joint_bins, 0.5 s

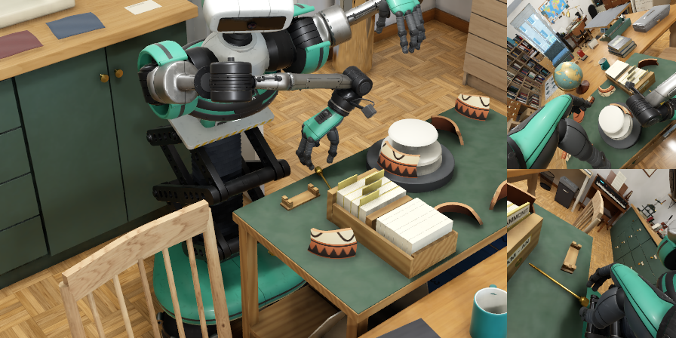R joints 133 -4 -105 87 -62 112 6, 425 44 43, 1 1 -100, -19 -98 -1, 38, tips 15 20 125, 24 73 125, 6 73 125, -10 40 66, -21 39 59. L joints 155 69 -80 113 103 -104 43, 427 252 323, 0 0 -100, -100 8 0, 96, tips 15 12 123, 21 -106 124, 4 -106 125, -13 -107 122, -28 -104 102. Torso joints 105. Base. Camera 1819 -1005 1235, -70 43 -57, 53 85 -2

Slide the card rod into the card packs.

122 126 132 122 127 136 133 100 128 128 128 128 128 128 128 128 128 128 128 128 128 128 128 128 128 128 128 128 128 128 255 128 128 128 128 128 128 128 128 128 128 128 128 128 128 128 128 128 128 128
